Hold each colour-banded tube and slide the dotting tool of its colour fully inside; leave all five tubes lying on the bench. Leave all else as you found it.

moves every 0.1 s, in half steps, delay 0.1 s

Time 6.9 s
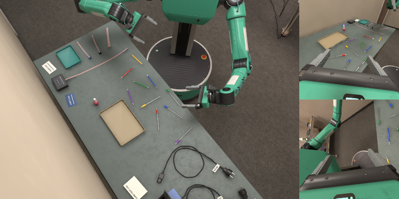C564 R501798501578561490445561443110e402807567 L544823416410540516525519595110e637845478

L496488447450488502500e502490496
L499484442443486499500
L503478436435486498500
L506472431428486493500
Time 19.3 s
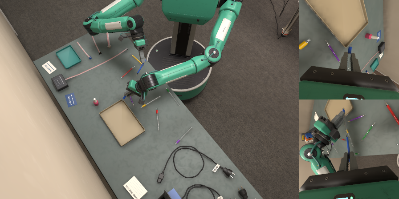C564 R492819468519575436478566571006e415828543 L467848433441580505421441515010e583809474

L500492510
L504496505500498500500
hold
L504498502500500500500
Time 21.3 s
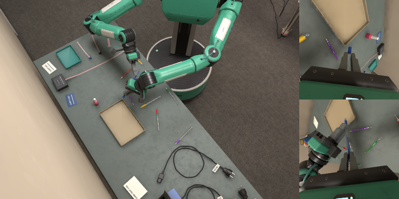C564 R481832454520574436477567570006e413833549 L467848434441581505420441513010e583809473

hold
hold
hold
R504498502500500500510
hold
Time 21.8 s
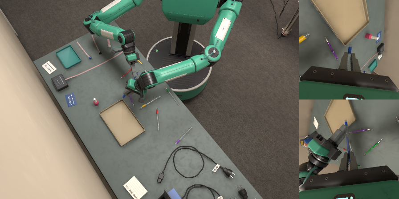C564 R481832454519574436477567570006e413833549 L467848434441581505420441513010e583809473

hold
hold
R501494504
R499490508
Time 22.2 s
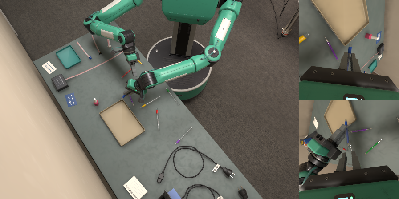C564 R481832454520574436477567570016e414833549 L467848434441581505420441513010e583809473

R495480517
R494466528
R492466532498496504514 L507496499497504502500
R490478523494486512500 L516498498493512503500
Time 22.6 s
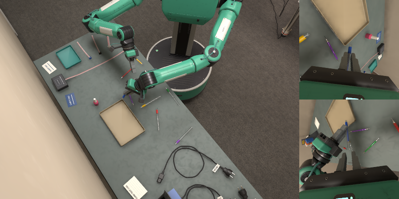C564 R479827458519574435477567570016e412831551 L467848434441581505420441513010e583809473

R490492510492478519500 L528500493488520504500
R488504502490474523500 L537500491485526507500
R490512497489474524500 L542500489483528508500
R492516496489474524500 L544500491482530509500
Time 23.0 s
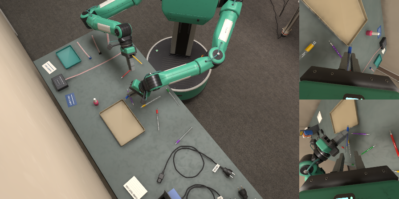C564 R476826460520573434456567560030e409828556 L473848432439579507426440531010e588811471

R493518495490472526500 L542500492481530508500
R492518493489474524500 L542502492481530508500
R494520492489474524500 L542502492482530509500
R494522492489472524500 L544502491482530509500
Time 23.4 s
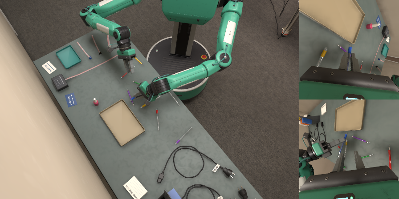C564 R474831458520571432433561544030e408827560 L481849430436576511440442555010e597814469

R494522489489472524500e494494515 L544502491481530508500
R493522491489474524500 L542502492481530508500
R495522491489474524500 L542502492481530508500
R495524491490472526500 L545504492482530509500
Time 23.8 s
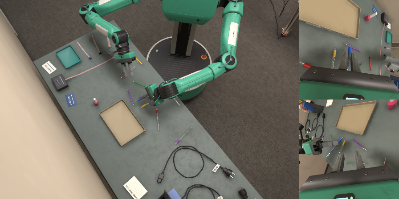C564 R472836456521569431416549523030e406826563 L490850427434574515459448575010e605818468

R495526491490472526500 L545504492482530509500
R494528489489474524500 L543504493481532508500
R494530489489474524500 L542504492481532508500
R497530490489474524500 L542504492481530508500
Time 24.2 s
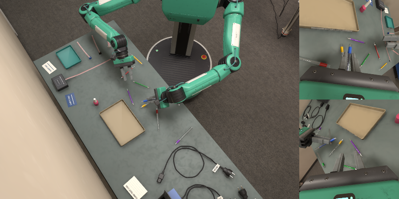C564 R471844453523568430405531498030e406826566 L501851425434572522485459590010e612821468

R497532490490474523500 L545508492481530508500
R497534490490472523500 L545508492482530509500
R497536487489474524500 L545508492482530509500
R497540487490474523500 L545510492481530508500
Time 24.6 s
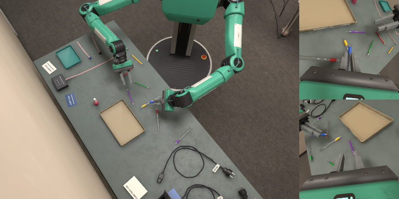C564 R470850450525567430403515479030e406827566 L509853423434571526506470595010e616823468

R498536488492478519500 L543512493482530507500
R500534490493486513500 L543512493482530507500
R502526493496492508500 L542514492483528508500
L541516493483524508500
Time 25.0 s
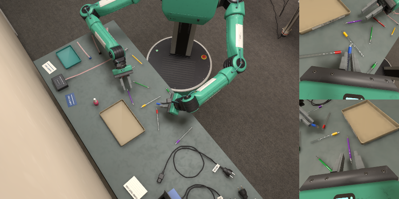C564 R469859447527566430406501465030e407829566 L518856421437571532529484594010e620824468

L535518495485522507500
L529516498488520504500
L523518497490516503500
L520520497490512503500
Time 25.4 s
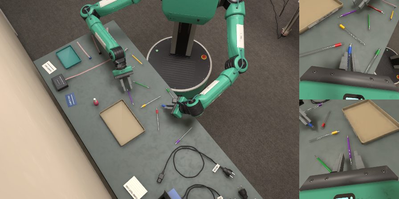C564 R469860447527566430407500464030e407829566 L525860419439571535545495589010e622826469

L517520499494508502500
L510516500498504501500
L504512502498502501500
hold
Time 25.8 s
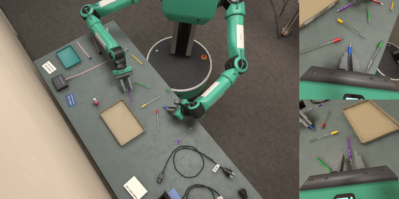C564 R469860447527566430407500464030e407829566 L527865419440571536550499587010e623827469

hold
hold
R505506493 L503498500500500500512
R507516487
R508518484
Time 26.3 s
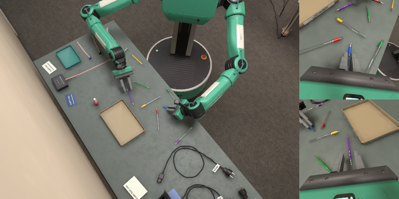C564 R469860447527566430407500464030e407830565 L527865419440571535550500586015e623828469

R506514488 L502496503500500500508
R505510493 L503484500500496500500
R504508499 L505472493500492500500
R503504500 L510466484498484501500
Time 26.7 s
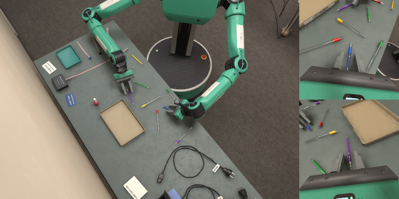C564 R470865443527566430407500464030e409833563 L527863418439571534548499587030e624827469

R501500502500500500470 L516466475498476501500
R501500502 L519470467500468500500
L518476462500464500500
R503500500500500500500 L520482461500464500500
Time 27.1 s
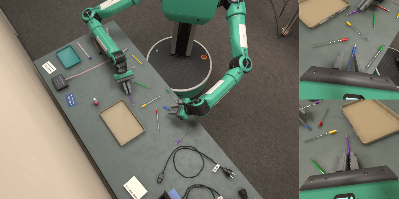C564 R470865444527566430407500464006e409833563 L530858413434572524533500594030e629825469

L522486460501464502500
L522488460500464503500
R501498502 L522490460498464501500
R501486502502502499500 L522492460500462500500
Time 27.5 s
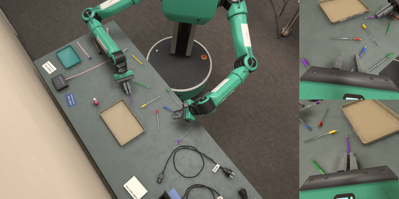C564 R470865443527566430407500464006e409833563 L534854404430571505506500600030e636825469

R502470503503502498500 L522492460500462500500
R503450507508506491500e496480488 L522496460500464500500
R504440512513510484500e494476487 L522498460498464501500
R506438513518514481500 L523500461498464501500
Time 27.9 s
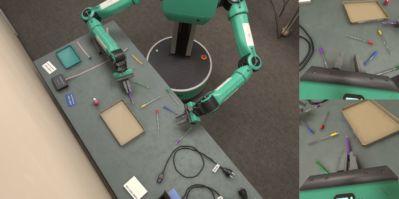C564 R471859444528567432406505467006e409831562 L538854394432571485478500598030e641823470

R507440515521514478500 L523502461500462500500
R507444515521514475500 L520502458500462500500
R504448515521516475500 L519506459500464500500
R504452515521516478500 L517510461498466501500
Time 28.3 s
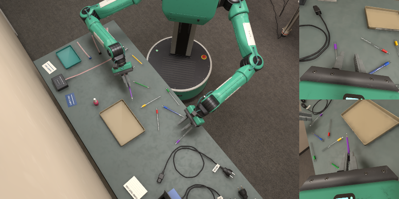C564 R471847447532572439405525479006e408827559 L542854385439571466452500588030e643822470

R506456513521514478500 L515516465497468500500
R506468511516512482500 L512520473500476500500
R503476507511510488500 L508522481500486500500
R502486506507504492500 L505514491500492500500
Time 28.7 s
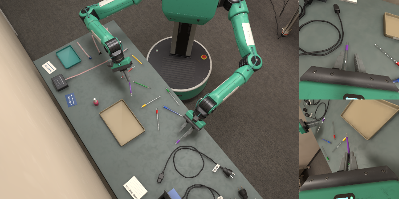C564 R472838449538575446409542495006e408824557 L545858377448571452433501574030e640821469

L502504499
R502498503500500500500
hold
L501498502
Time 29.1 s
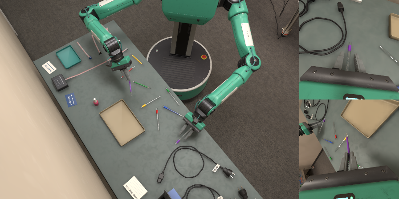C564 R472836450539575447411545498006e408824557 L545860375450571451430500572030e639822469

R504490505505504496500 L496506495
R505480506511508488500 L490514490
R505470509516512482500 L490516490
R504466512519514479500 L491514492497500500500
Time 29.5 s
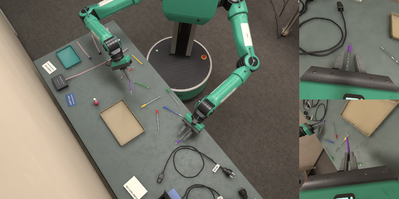C564 R473834451541576450414550504006e408823555 L544863374450571451431501572030e636823469

R506466513521514478500 L495510497
R507464512520516477500 L500508500
R509466511520516477500 L503504500
R507468509521516478500 L501502502500500500478
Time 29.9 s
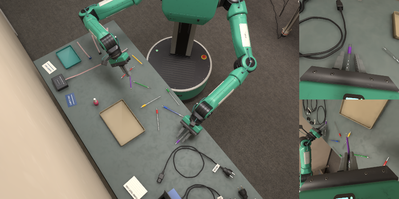C564 R473827453548576455423561520006e408822554 L543865372450571450431502572030e634824469

R507474505519514479500
R506480501515510483500
R505488496511508488500
R505494493508506494500
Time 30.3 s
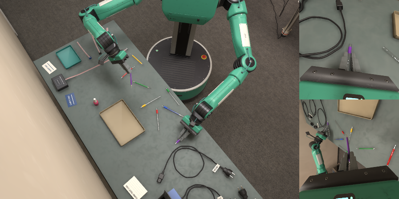C564 R474822454555573460436568537006e408821552 L542865373450571450431502572010e634824469

hold
R503498500502500499500 L503498500
L497486502501498502500
L489474506505494503500
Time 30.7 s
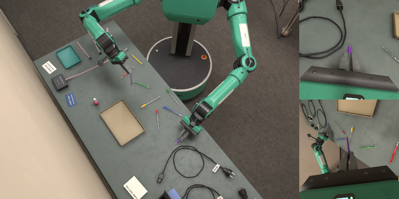C564 R475822453556573462439568541006e409821550 L542865372450571450431501572010e634824469

L474464516509488505500
L462464523515482509500
L450470527517478512500
R503498500 L446476528518474513500
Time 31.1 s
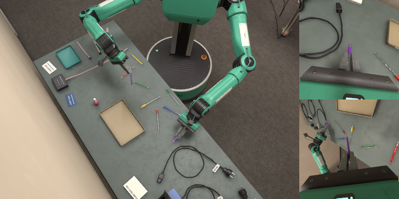C564 R475822453557573462439568541006e409821550 L537859375451572451425493566010e631821468

L443480531520474512500
L445484531521474514500
L444486532521472514500
L444490532521472514500
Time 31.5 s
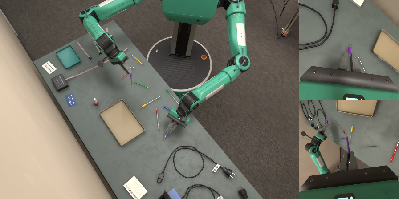C564 R475822453557573462439568541006e409821550 L524855381453575452415477547010e623819467

L444490532521474514500
L444490532521474514500
L445492534520474512500
L443492535520474512500
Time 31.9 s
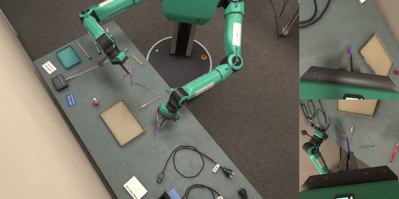C564 R475822453557573462439568541006e409821550 L510853389456578455410461521010e609818468

L443492535520474515500
L443492535521472514500
L445494537521472514500
L445494537520474512500e443502518
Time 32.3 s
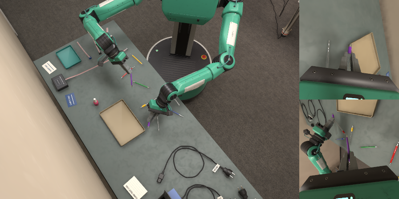C564 R475822453557573462439568541006e409821550 L499852395457580458413452498010e601818469

L444494539521474514500e441504519
L444492539520474515500
L450492540517476512500
L456492538516480510500
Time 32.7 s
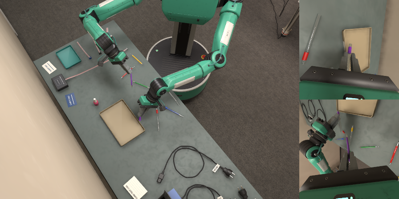C564 R475822453557573462439568541006e409821550 L486851403456582462421445473010e590818472

L469490532511486507500
L483490527507492505500
L494492515502496503500
hold
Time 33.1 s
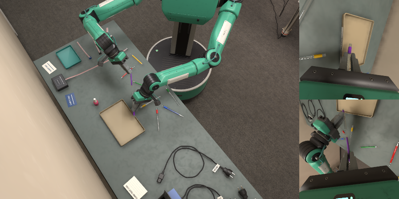C564 R475822453557573462439568541006e409821550 L479850410456582464428444459010e584817474

hold
R502504496497500500500
R501510492
R503512488
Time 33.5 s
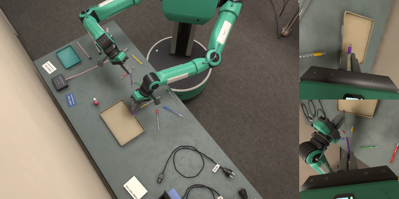C564 R475822452557573461439569540006e409821550 L478849410456582464428444459010e584817474

R504510486
R503510485
R502508483
R505510481
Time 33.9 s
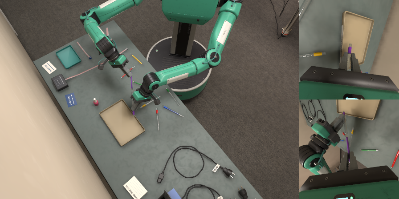C564 R475825449557573461439569540006e410823548 L478850410456582464428444459010e584817474

R505512478
R503516472
R504520466
R505522465
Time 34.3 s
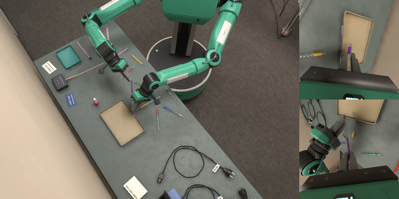C564 R475828443557573461439569540006e413824544 L478849410456582464428444459010e584817474

R505520468
R504514473
R504510479
R504506489
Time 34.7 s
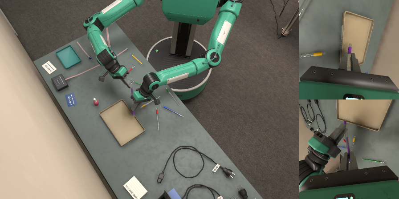C564 R476833436557573461440569540006e416826539 L478850410456582464428444459010e584817474

hold
hold
hold
R502496503500500500510
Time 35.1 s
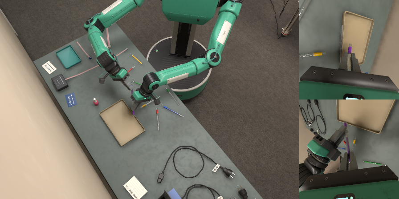C564 R476834434557573461439569540006e417827538 L478849410456582464428444459010e584817474

hold
hold
hold
R500496503
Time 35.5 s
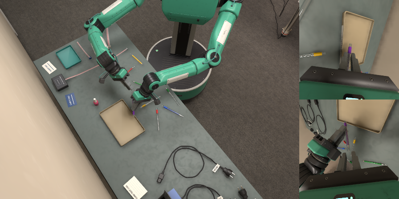C564 R476834434557573461440569540016e417827538 L478850410456582464428444459010e584817474

R495490504
R488480510
R478468517
R484468515497498505514 L509496498499504498500
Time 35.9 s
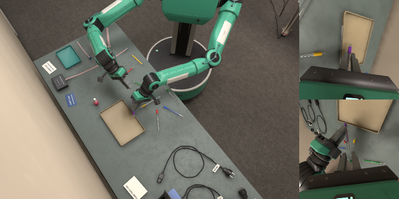C564 R474831436557573461440569540016e416826539 L478850410456582464428444459010e584817474

R501478502488496514500 L524496488493510495500
R523496487485494522500 L541498478487516493500
R540508476481492528500 L555500469481522489500
R546518471480492529500 L559500468480524488500
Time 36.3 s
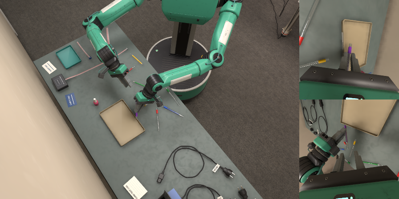C564 R476829434547576456428562530030e416823537 L486850406456582462421445473010e591818472

R548524467478492530500 L560500470480526488500
R548526467478492530500 L560500470480526488500
R551526467480492529500 L559500468480526488500
R551530467480492529500 L559500468479526486500
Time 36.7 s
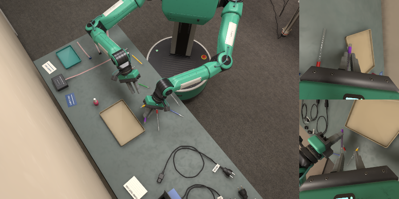C564 R485834427535578447415550518030e420824532 L497850399456580459414450494010e600818469

R552530466477492529500 L559502468479526486500
R552532466477492529500 L557502469480526488500
R554536465480492529500 L559504471482526487500
R555538463480492529500 L559506468482526487500
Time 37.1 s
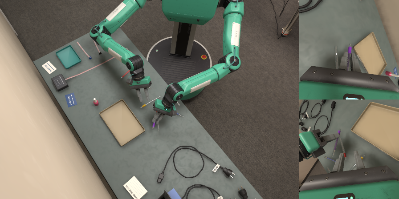C564 R496842419522575437405532505030e427827524 L509851392456578456410460519010e610818467

R557540462478490530500 L561506467480526488500
R552544463480492529500 L559506471480526488500
R551548464480494526500 L559508471479526486500
R543546471483494521500 L559510471480526488500
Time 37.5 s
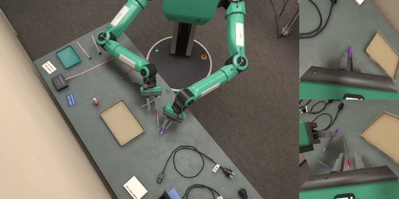C564 R507852410510568427401510495030e436831516 L522853384454576453413474542010e620819467

R528540478488496514500 L559512471480524488500
R514526486493498508500 L554514472481522489500
R505512496 L548516474481522489500
Re502496496 L542516479484520490500
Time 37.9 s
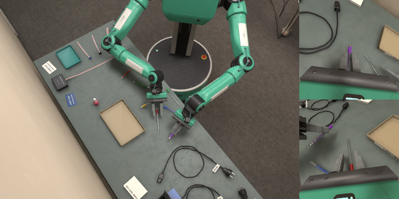C564 R513860405506563423400500492030e443836513 L535857377451573451423490562010e630821468

R500498503 L536518484488516492500
L531520488489512493500
L525524490492510496500
L515522493495508497500
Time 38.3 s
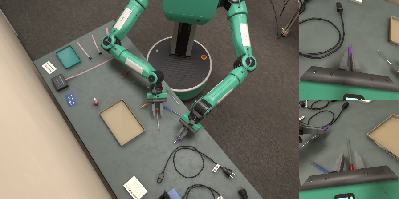C564 R513860405506563423400500492030e443835513 L541861373450571451429499570010e633822468

L509516498
L501508502
hold
hold
